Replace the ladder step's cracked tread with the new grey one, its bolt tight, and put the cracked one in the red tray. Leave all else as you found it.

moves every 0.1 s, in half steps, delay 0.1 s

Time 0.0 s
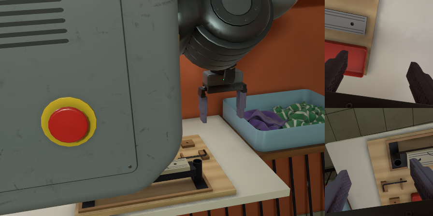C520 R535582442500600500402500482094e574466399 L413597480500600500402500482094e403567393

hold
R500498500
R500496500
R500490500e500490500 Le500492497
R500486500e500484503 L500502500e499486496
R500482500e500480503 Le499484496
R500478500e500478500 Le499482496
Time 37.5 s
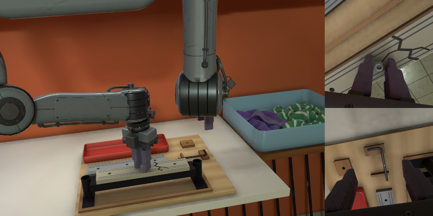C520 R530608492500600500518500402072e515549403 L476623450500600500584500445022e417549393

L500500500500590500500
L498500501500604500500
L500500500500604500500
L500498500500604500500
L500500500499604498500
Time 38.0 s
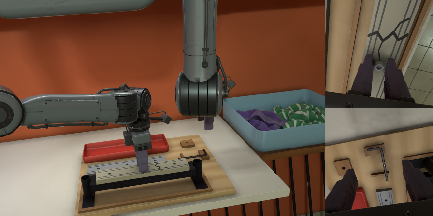C520 R530608492500600500518500402072e515549403 L476622450500600500505500400022e408550397

L500500500499604498500
L500500500502604499500
L500500500502604499500
L500500500500604500500
L502500499500604500500
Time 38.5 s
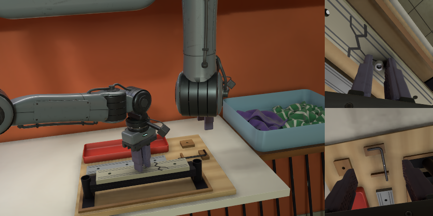C520 R529608492500600500518500402072e515549403 L476623450500600500418501442022e403551399

L500500500500604500500
L500500500500604500500
L500500500500604500500e496498525
L500500500500604500500
L500500503500606500500
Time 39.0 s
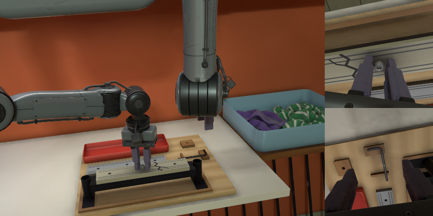C520 R530608492500600500518500402072e515549403 L476623450500600501404500528022e402550403

L502500499500604500500
L502500499500604500500
L500500500500604500500
L500500500500604500500
L500500500500604500500
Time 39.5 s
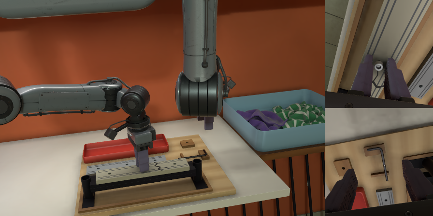C520 R530608492500600500518500402072e515549403 L476623450501600501483500598022e402549414

L501500502500604500500
L501498502500604500500
L500500500501604502500
L499500498501604502500
L500500500500604500500
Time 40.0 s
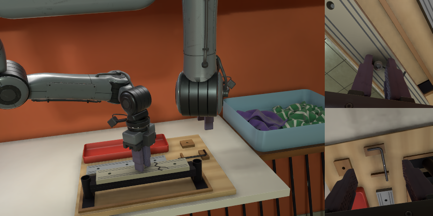C520 R530608492500600500518500402072e515549403 L476623450501600501574499567022e402544430

L501500502500604500500
L500500500500604500500
L502500499500604500500
L500500500500604500500
L500500500500604500500
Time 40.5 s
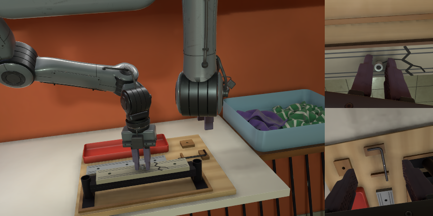C520 R530608492500600500518500402072e515549403 L476623450501600500597499474022e403535446

L500500500500596500500
L500498500500560500500
L502498499500520500500
hold
L500500500500500500478
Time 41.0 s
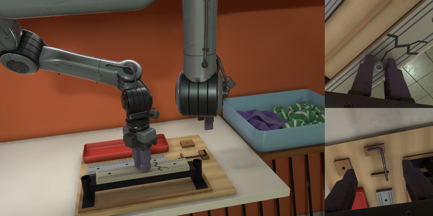C520 R530608492500600500518500402072e515549403 L476622450501600500574500433022e405530451

hold
hold
hold
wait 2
L500500500500492500500
L500500500500454500500
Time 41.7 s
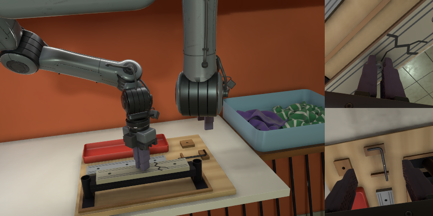C520 R530608492500600500518500402072e515549403 L476622450501600500575500434012e405530451

L500500500500416500500
L500500500500398500500
L500500500499396498500
L502500499499396498500
L502500499497396500500
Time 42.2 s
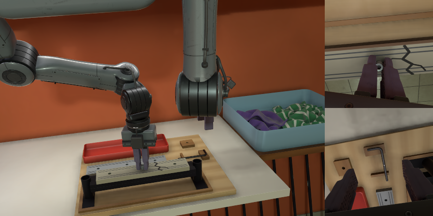C520 R530608492500600500518500402072e515549403 L476622450501600500600499500012e403537443

L502500499497394500500
L503500500499394498500e501532437
L503500500500396500500
L503500500499396498500
L503500500499394498500
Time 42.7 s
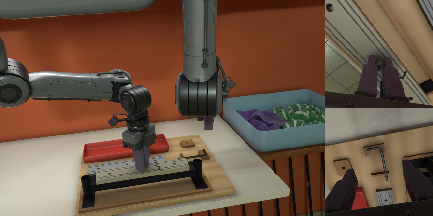C520 R529608492500600500518500402072e515550403 L476622450500600501545499589012e402546423

L503500500499394498500
L501500502499396498500
L501500502497396500500
L501500502497396500500
L501500502499396498500
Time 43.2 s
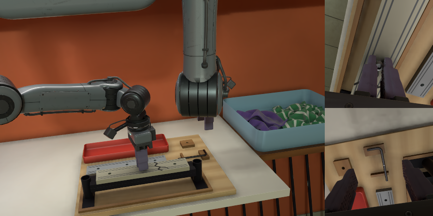C520 R530608492500600500518500402072e515550403 L476622450500600500448500586012e402550409

L501500502499396498500
L501500502499396498500
L501500502500396500500
L501500502500396500500
L501500502499396498500
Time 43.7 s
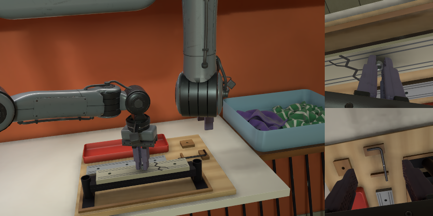C520 R530608492500600500518500402072e515550403 L476622450500600500400500503012e402551401

L501500502499396498500
L500500503500396500500
L500500503500396500500
L500500503500396500500
L498500501500396500500
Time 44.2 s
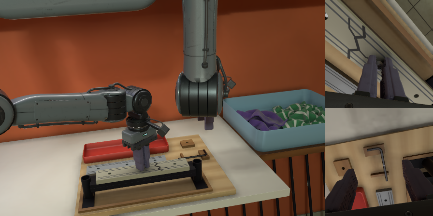C520 R530608492500600500518500402072e515550403 L477622450500600500444500417012e405551398

L498500501500396500500e514498492
L498500501499396498500
L498500501499396498500
L498500501498394501500
L500500500498396501500
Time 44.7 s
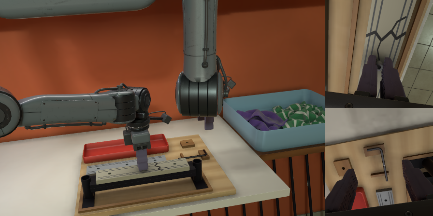C520 R530608492500600500518500402072e515549403 L476622450501600500540500408012e412550395

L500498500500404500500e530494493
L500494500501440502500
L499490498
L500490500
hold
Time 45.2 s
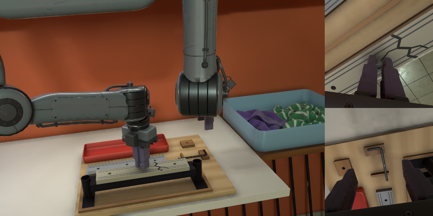C520 R530608492500600500518500402072e515549403 L476621450500600500583500444012e415549395

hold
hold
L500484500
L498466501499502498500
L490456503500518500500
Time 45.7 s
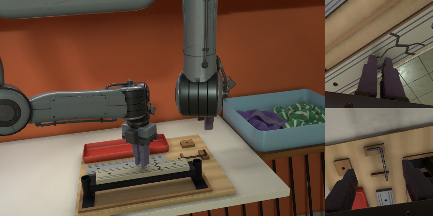C520 R530608492500600500518500402072e515549403 L477618450501600500583500444012e414549396

L480456500500536500500
L472470498500552500500
R496500498 L466486498500564500500
R481502484 L464494499500570500500
R461504467 L462498498500574500500
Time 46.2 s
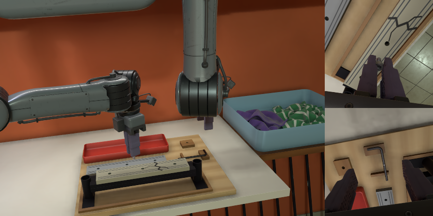C520 R528608491500600500518500402072e516549401 L469610450501600500544500410012e399551400

R438506446 L459500498500576500500
R423508435 L459500498500574500500
R416510430 L460500500500574500500
R418508431 L462500498500576500500
R416508430 L462500498500576500500
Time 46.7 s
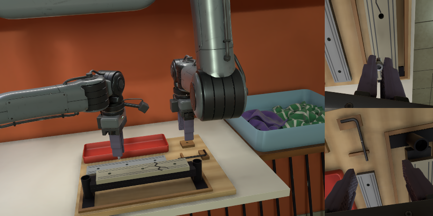C520 R507610474500600501518500402072e526544386 L458609450501600500474500404012e390551392

R415508431 L460500500500574500500
R415508431 L461500501500574500500
R417510434497498500500 L460500500500574500500
R426522440 L460498500500576500500
R436534450 L460498500500576500500
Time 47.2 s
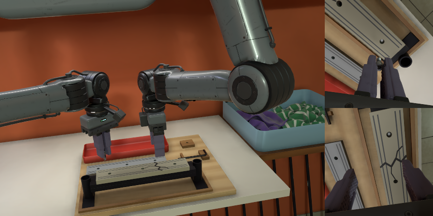C520 R485614456501600499518499402072e545542391 L446609450500600499416500445012e386549383

R453540463 L460500500502574499500
R469536478 L462500498502574499500
R482522489 L462500498500576500500
R492508496 L460500500500576500500
R500502500 L460498500500574500500
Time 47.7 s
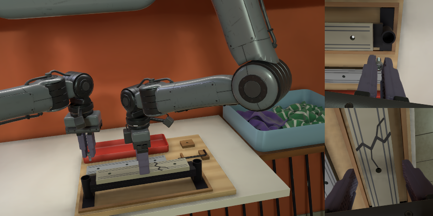C520 R477621450501600499518499402072e545544396 L435609450501600499401501514012e386547374

L462498498501574502500
L460500500501576502500
L460500500500576500500
R500500500 L463498500500574500500
L463498500500572500500
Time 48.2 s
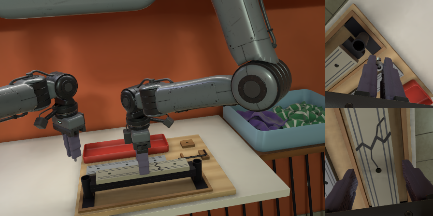C520 R477621450500600499518499402072e545544396 L425609449501600500435501576012e390546368

L464500499500566500500
L474500499500552500500
L486500501500528500500
L494500502500510500500
hold
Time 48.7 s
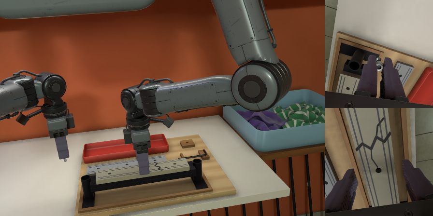C520 R477621450500600499518499402072e545544396 L419609450501600499469501595012e394545366

L500500500
R500502500
R500510500501502502500
R498516501
R499520498
R498518501
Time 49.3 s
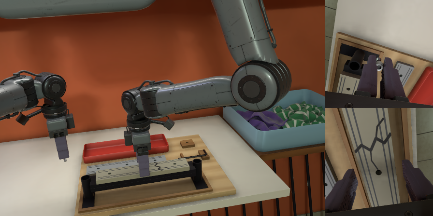C520 R477624450500600500517500402072e544544396 L419609450501600500469501595012e394545366

R500510500
hold
R500500500
R500500500502500499460
R500500500502500499460
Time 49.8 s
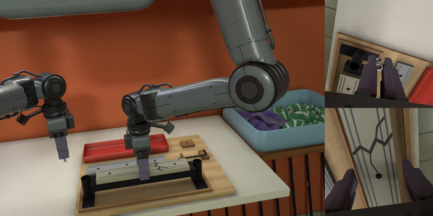C520 R476626450500600500517500402072e544544396 L419609450501600500469501595012e394545366

R501500502500500500460
hold
R499500498500500500460
R500500500500500500460
R500500500500500500490
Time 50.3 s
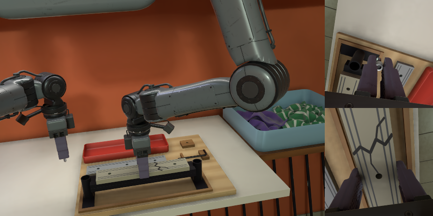C520 R477626450500600500518500402054e544544396 L419609450501600500469501595012e394545366

R500500500500500500490
R500494500500500500490
R500482500
R495472516
R485468541
R475476568500502500500
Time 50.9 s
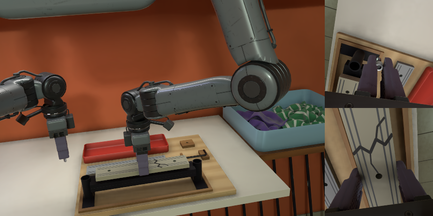C520 R476622452500600500518500402054e543545397 L419609449501600499469501595012e394545366

R470494584
R468506592
R466508596
R466508596501502502500
R466510596
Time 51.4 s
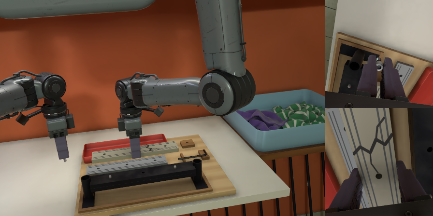C520 R468621476500600500516500401054e524550411 L419609450500600500469501595012e394545366

R468512592
R470512591
R471516586
R471518583502502499500e446486572
R475518570 Le507502502
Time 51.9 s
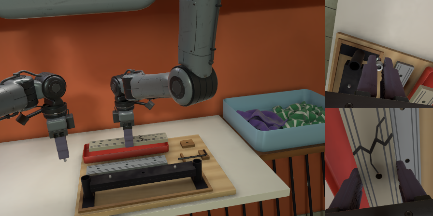C520 R460626501500600500516500401054e509549432 L419609450500600500469501595012e394545366

R480516557
R490512537
R496504515
R498500501
hold
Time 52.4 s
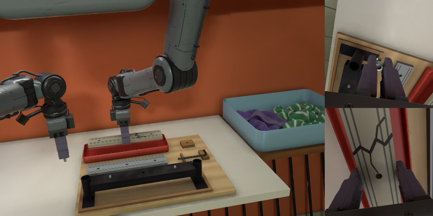C520 R456629512500600501515501401054e504547440 L419609450500600500469501595012e394546367

hold
R498514501498498501500
R497530500
R496540501500498500500
R496542501500498500500
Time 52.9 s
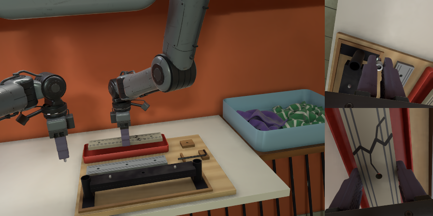C520 R456633512500600500516500401054e502546442 L419609450500600500469501595012e394546367

R497532500
R500522500500500500514
R500512500
hold
hold
